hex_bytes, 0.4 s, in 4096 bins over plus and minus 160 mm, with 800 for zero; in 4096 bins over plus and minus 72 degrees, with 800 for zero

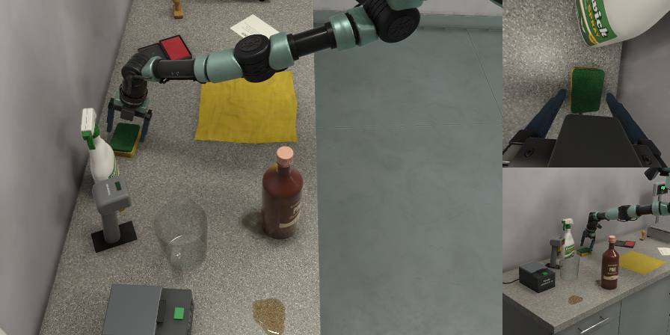R -334 1171 998, -28 96 1, -95 -27 15, 80. Camera 1217, 0 80 60, 100 0 0

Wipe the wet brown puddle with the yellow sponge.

8087958AE830803804015
